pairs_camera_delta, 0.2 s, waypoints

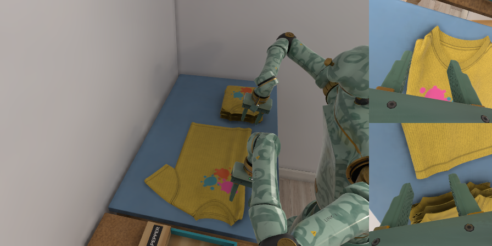R 285 -15 1175, -13 68 72, -96 -27 9, 50. L 180 242 857, -20 85 49, -96 -27 8, 50. Base. Camera 1614, -3 -78 -63

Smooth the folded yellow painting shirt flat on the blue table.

R: position x=-32 y=-16 z=-4 rotation rx=-0.6 ry=+1.7 rz=-2.0 | L: position x=-31 y=-17 z=-3 rotation rx=-0.6 ry=+1.5 rz=-2.2 | base forward=+0 left=+0 turn_left=+0.0
